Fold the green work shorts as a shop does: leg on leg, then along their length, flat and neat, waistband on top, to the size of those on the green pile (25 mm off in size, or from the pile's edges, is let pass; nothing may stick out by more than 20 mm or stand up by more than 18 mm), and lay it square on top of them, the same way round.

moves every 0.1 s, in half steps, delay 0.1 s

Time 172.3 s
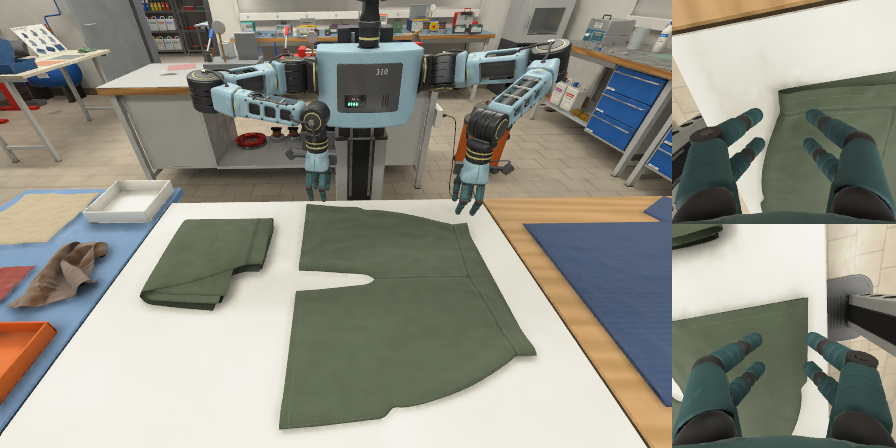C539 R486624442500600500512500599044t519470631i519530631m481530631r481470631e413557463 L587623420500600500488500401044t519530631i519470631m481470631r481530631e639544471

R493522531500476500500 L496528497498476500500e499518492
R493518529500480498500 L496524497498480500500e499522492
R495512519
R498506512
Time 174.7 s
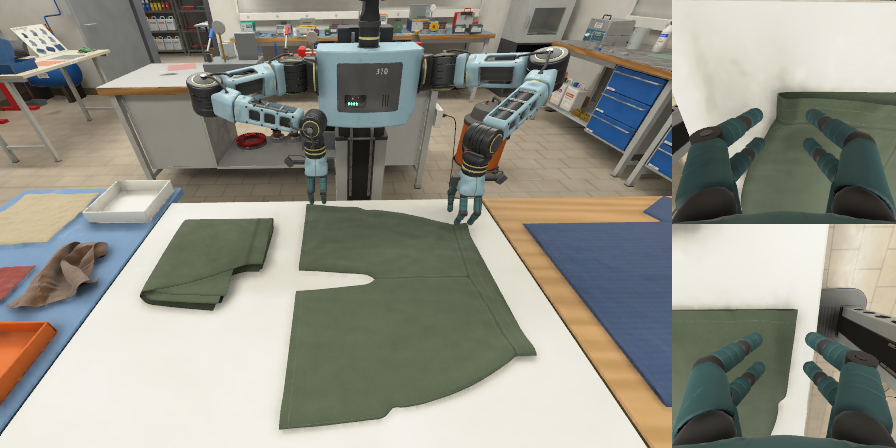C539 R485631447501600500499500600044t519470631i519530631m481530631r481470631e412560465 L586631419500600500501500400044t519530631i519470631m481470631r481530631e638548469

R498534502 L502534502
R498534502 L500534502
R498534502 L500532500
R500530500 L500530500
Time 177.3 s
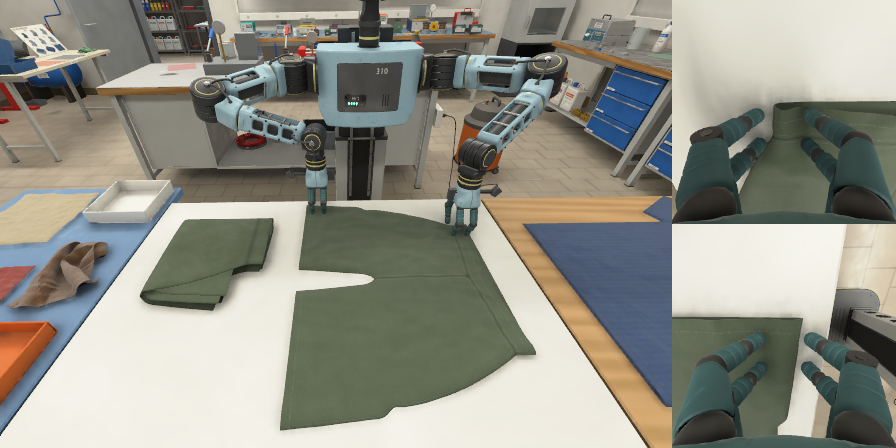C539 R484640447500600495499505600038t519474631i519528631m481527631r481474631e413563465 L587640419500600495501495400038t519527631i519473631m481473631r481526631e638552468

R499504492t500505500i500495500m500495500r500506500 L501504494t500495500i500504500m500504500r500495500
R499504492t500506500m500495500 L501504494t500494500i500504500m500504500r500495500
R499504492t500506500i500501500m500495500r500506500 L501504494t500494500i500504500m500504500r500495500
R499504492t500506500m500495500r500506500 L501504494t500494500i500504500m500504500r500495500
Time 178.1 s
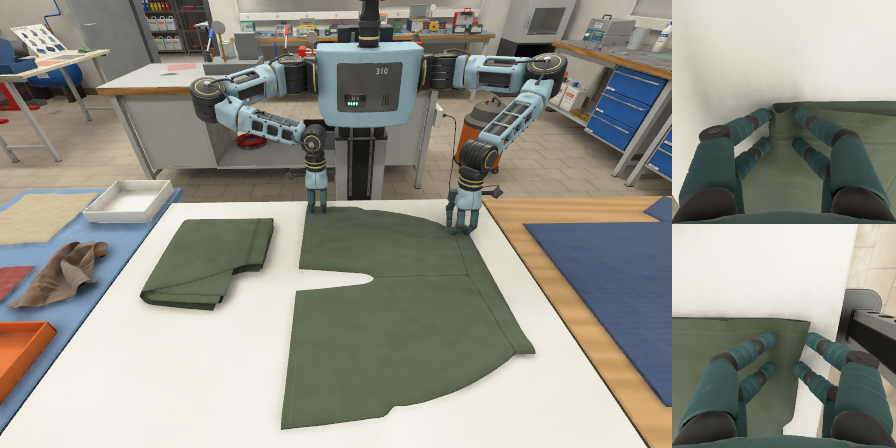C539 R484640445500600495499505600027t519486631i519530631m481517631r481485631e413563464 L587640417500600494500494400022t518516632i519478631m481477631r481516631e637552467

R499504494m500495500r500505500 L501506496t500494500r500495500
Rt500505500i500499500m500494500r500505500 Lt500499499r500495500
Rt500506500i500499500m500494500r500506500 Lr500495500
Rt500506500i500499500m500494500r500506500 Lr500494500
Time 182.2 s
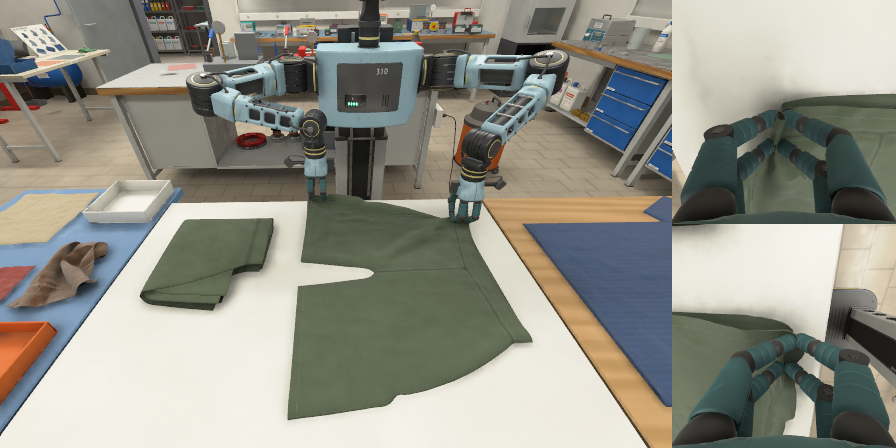C539 R484628445500600495499505600000t518506627i519518629m481508632r481493632e411558466 L587633418500600495501495400001t518505627i519488628m481484629r481500627e639550470

R500464512 L499482520
R498462512 L498480522502500500500
R500458512502500500500 L500478522
R500456510 L500478522
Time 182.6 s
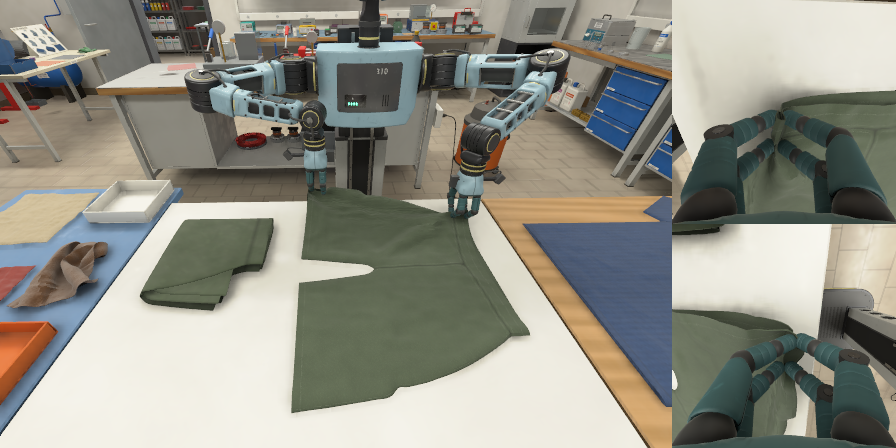C539 R484623446500600495499505600000t518506627i519518629m481508632r481493632e411557467 L587630421500600495501495400001t518505627i519488628m481484629r481500627e641550472

R501454508 L501476520
R499452506502500500500 L499476518
R499452504 L500474514502500500500
R500450500502500500500 L498472510
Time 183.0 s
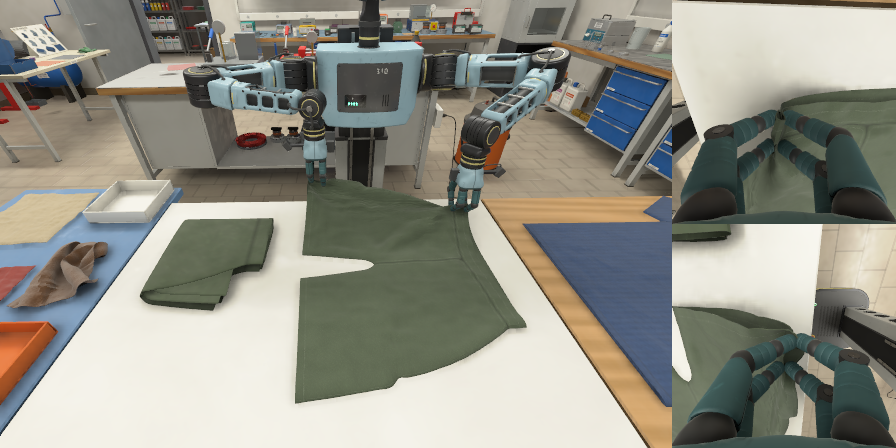C539 R485615447500600496499504600000t518506627i519518629m481508632r481493632e410554467 L587626424500600496501496400001t518505627i519488628m481484629r481500627e642549474

R501448496504500501500e502474498 L499470506504500499500
R500448490 L498470500
R501446484504500501500 L499470494
R501446480 L500468490504500501500
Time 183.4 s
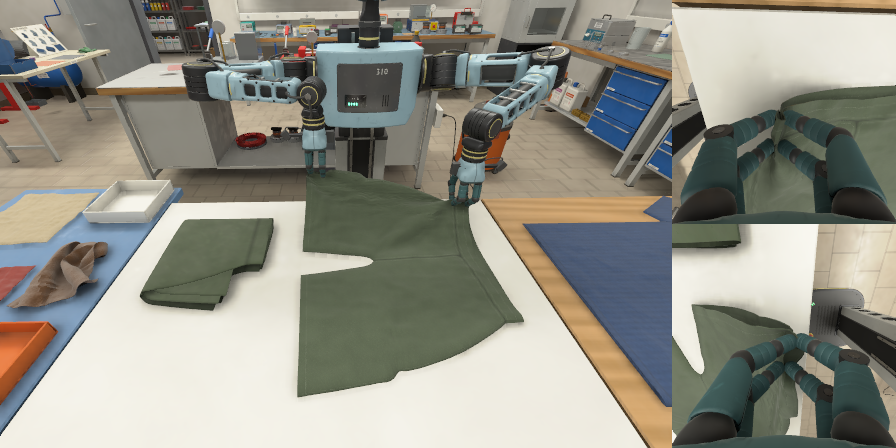C539 R485607446500600497499503600000t518506627i519518629m481508632r481493632e411550467 L587622424500600497501497400001t518505627i519488628m481484629r481500627e642548474

R500446474504500501500 L501468484
R501446470 L501468480504500501500
R500446464 L500468476
R500446460502500498500 L498468473
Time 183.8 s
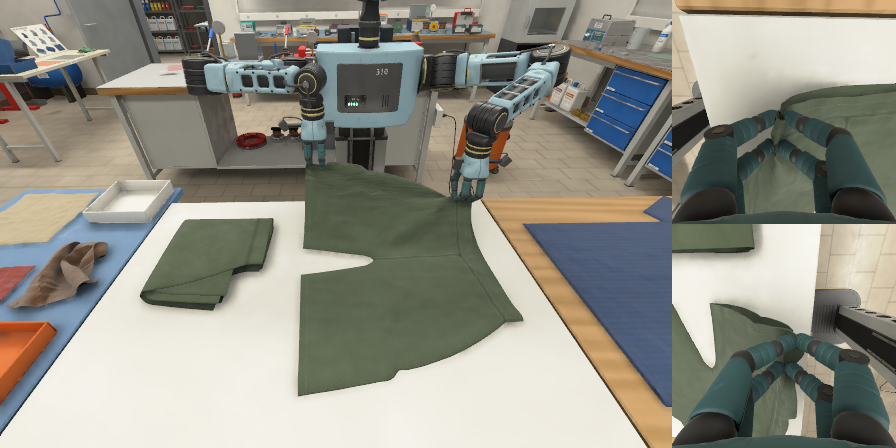C539 R485599441500600499499501600000t518506627i519518629m481508632r481493632e412547466 L587617421500600499501499400001t518505627i519488628m481484629r481500627e641546473

R501448456 L499468471
R502448452 L501470470502500500500t500477485
R500450447 L501472470
R501452445e526476480 L501474470
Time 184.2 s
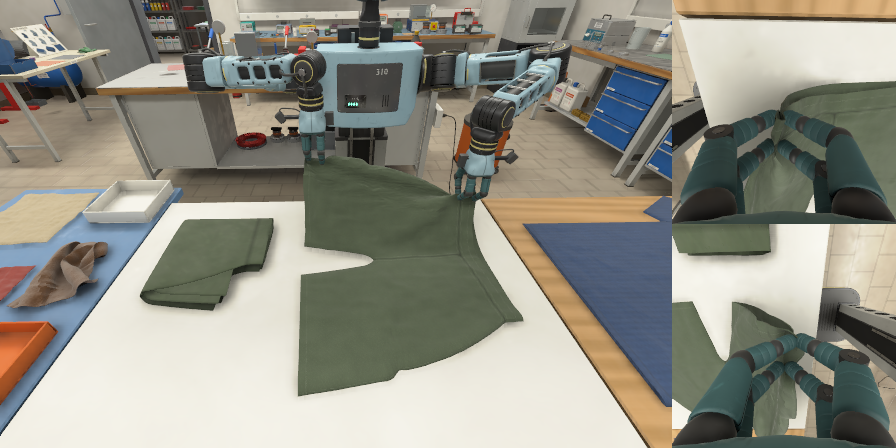C539 R485591433501600500499500600000t518506627i519518629m481508632r481493632e415545463 L587613416500600501501501400001t518505627i519488628m481484629r481500627e639545470

R501454443 L501476468
R501458441 L499476467
R501460441 L499478467498500500500
R500464439 L499478467
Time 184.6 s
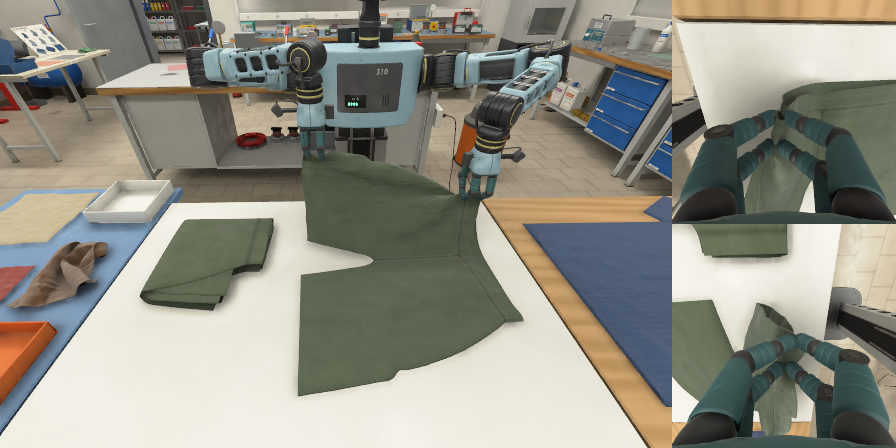C539 R485585424501600500499500600000t518506627i519518629m481508632r481493632e419542460 L587609411500600501501501400001t518505627i519488628m481484629r481500627e637543468

R500466439 L499480469e482488483
R499470441 L501482470e481490481
R499474443 L501484470e481486483
R499476443 L501486468e481494481
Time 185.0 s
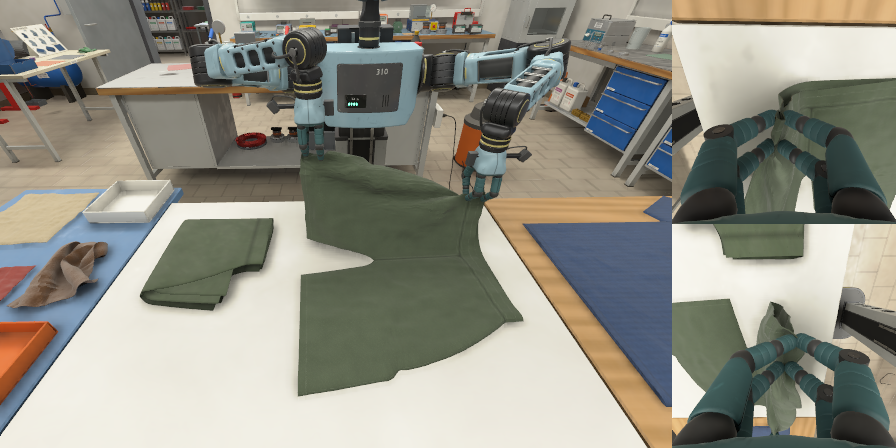C539 R485580414501600500499500600000t518506627i519518629m481508632r481493632e423540457 L587606405500600500501500400001t518505627i519488628m481484629r481500627e634542465

R501480445 L499488469e481496481
R500482447 L499490469e481498481
R500484451 L501490472
R499486453 L500492474
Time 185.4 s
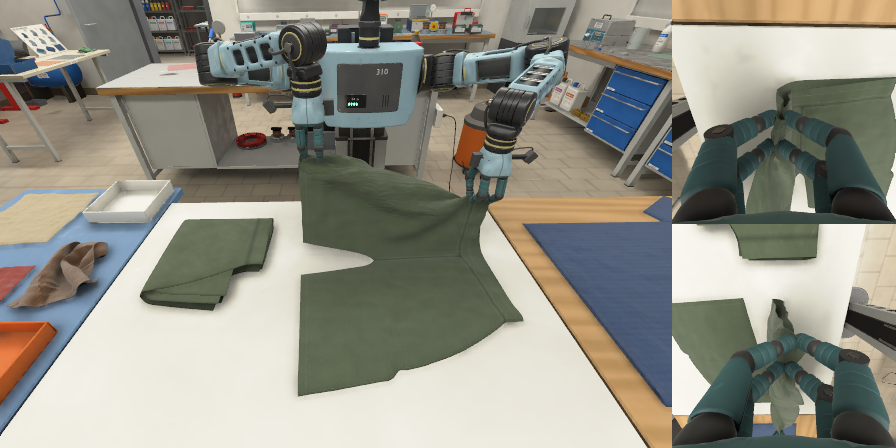C539 R486577405501600501499499600000t518506627i519518629m481508632r481493632e428539453 L587605400500600500501500400001t518505627i519488628m481484629r481500627e631541462

R499486457 L500492476
R498488459 L500492478
R500490464 L499494480
R500492465 L501494482
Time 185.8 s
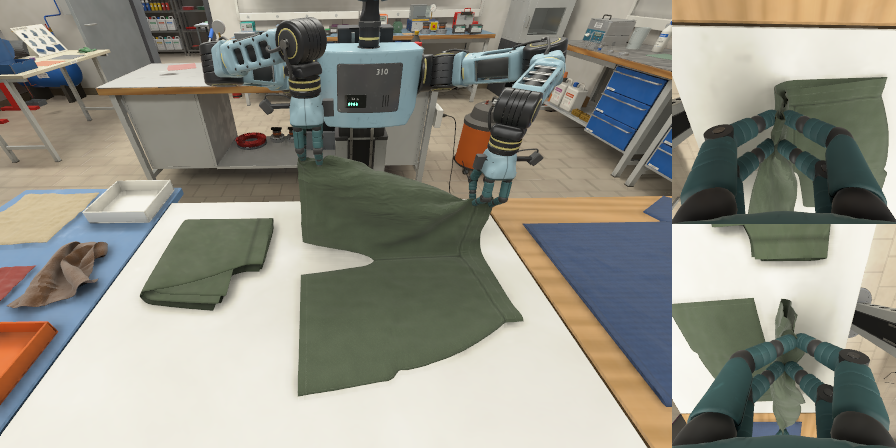C539 R485575398501600500499500600000t518506627i519518629m481508632r481493632e432538451 L587604396500600500501500400001t518505627i519488628m481484629r481500627e629541460

R501492470 L501494484
R500492474 L500494486
R499494484
hold
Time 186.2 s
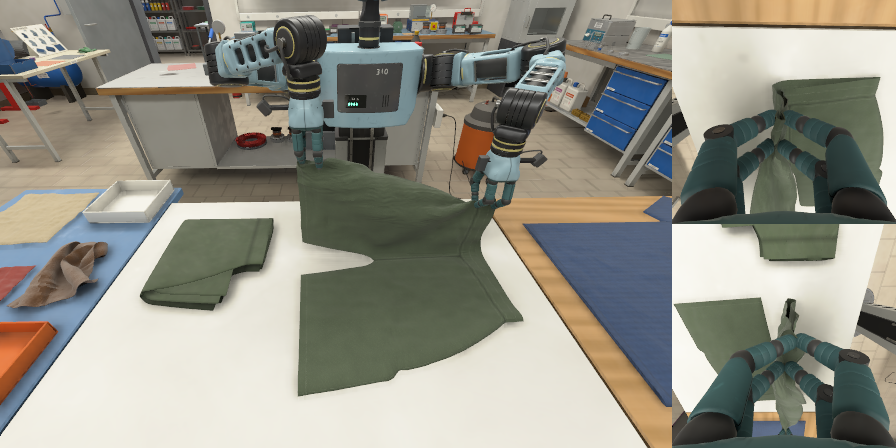C539 R486574394501600500499500600000t518506627i519518629m481508632r481493632e435538449 L587603394500600500501500400001t518505627i519488628m481484629r481500627e627541459

L500498500
R500498502
hold
hold
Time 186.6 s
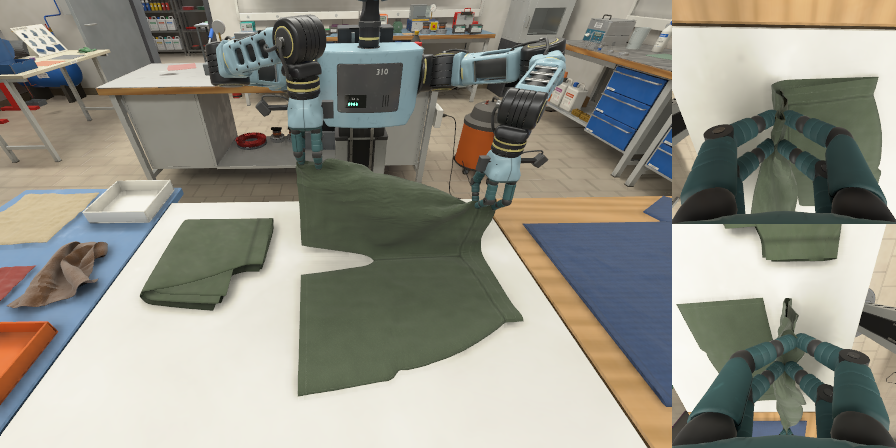C539 R486574393501600500499500600000t518506627i519518629m481508632r481493632e436538449 L587603393500600500501500400001t518505627i519488628m481484629r481500627e627541458

hold
L500498502
hold
hold
